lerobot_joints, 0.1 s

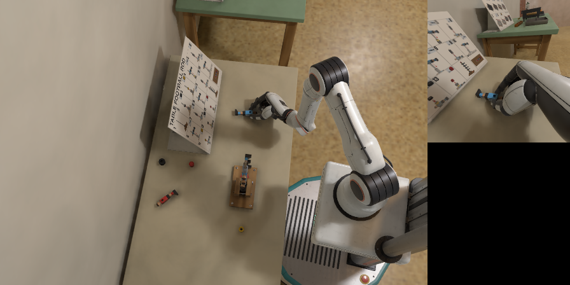R joints 52 62 119 1 -66 74, 501 -366 21, 67 16 -73, 24 -97 1, 4, tips 21 46 177, 23 81 178, 9 62 103, -14 57 92, -30 56 83. Torso joints 589. Base. Camera 404 454 1759, 12 -34 -93, -97 -25 -4
{"j1.pos": 51.5, "j2.pos": 62.3, "j3.pos": 119.4, "j4.pos": 1.0, "j5.pos": -66.2, "j6.pos": 74.4, "grip.pos": 3, "thumb_x.pos": 21.3, "thumb_y.pos": 46.4, "thumb_z.pos": 176.7, "index_x.pos": 22.7, "index_y.pos": 80.7, "index_z.pos": 178.1, "middle_x.pos": 8.8, "middle_y.pos": 61.9, "middle_z.pos": 103.0, "ring_x.pos": -14.0, "ring_y.pos": 56.9, "ring_z.pos": 92.2, "little_x.pos": -30.0, "little_y.pos": 55.9, "little_z.pos": 82.8, "t1.pos": 589.0, "forward.pos": 0.0, "left.pos": 0.0, "turn_left.pos": 0.0}

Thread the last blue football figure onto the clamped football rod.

{"j1.pos": 51.5, "j2.pos": 62.4, "j3.pos": 119.3, "j4.pos": 1.0, "j5.pos": -66.2, "j6.pos": 74.4, "grip.pos": 0, "thumb_x.pos": 23.5, "thumb_y.pos": 64.8, "thumb_z.pos": 171.1, "index_x.pos": 25.6, "index_y.pos": 64.4, "index_z.pos": 172.5, "middle_x.pos": 8.8, "middle_y.pos": 61.9, "middle_z.pos": 98.0, "ring_x.pos": -14.0, "ring_y.pos": 56.9, "ring_z.pos": 88.2, "little_x.pos": -29.0, "little_y.pos": 56.9, "little_z.pos": 78.8, "t1.pos": 589.0, "forward.pos": 0.0, "left.pos": 0.2, "turn_left.pos": 0.0}
